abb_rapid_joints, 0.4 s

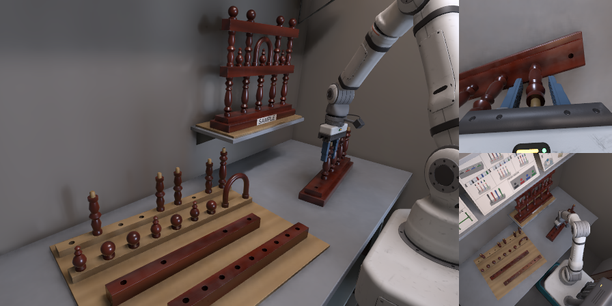R joints 38 27 115 0 38 -31, 434 -293 134, 0 0 -100, 13 99 0, 44. Torso joints 507. Base. Camera 94 684 494, 59 -72 -36, -76 -65 6
MoveAbsJ [38.1,27.3,114.6,0.2,37.9,-31.1], vmax, fine, tool0;
g_MoveTo 44.3;
Set_torso [507.2];
Set_base [0.0,0.0,0.0];

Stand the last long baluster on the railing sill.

MoveAbsJ [38.1,24.7,114.4,0.0,40.1,-30.4], vmax, fine, tool0;
